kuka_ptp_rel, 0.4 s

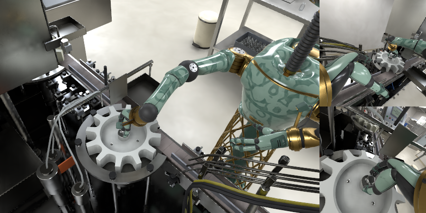R joints 102 19 55 38 88 93 -42, 518 -320 1020, 27 -6 -96, -47 -88 -8, 38, tips 12 14 104, 18 65 105, 3 65 105. L joints 142 57 58 133 103 25 -93, 338 19 1172, -19 -79 -58, -98 18 8, 81, tips 13 10 103, 18 -89 104, 3 -89 105. Torso joints 749. Camera 859 96 1757, -53 -41 -75, -69 72 9

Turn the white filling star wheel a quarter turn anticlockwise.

R: PTP_REL {A1 5.28, A2 2.67, A3 -0.92, A4 9.36, A5 -1.91, A6 0.21, A7 -2.16}
R: GRIP(74.5)
R: SET_thumb({thumb_x 0.8, thumb_y -18.4, thumb_z 0.2})
R: SET_index({index_x 0.2, index_y 18.2, index_z 0.1})
R: SET_middle({middle_x 0.0, middle_y 18.8, middle_z 0.0})
L: PTP_REL {A1 0.05, A2 0.00, A3 0.00, A4 0.06, A5 -0.04, A6 -0.01, A7 0.07}
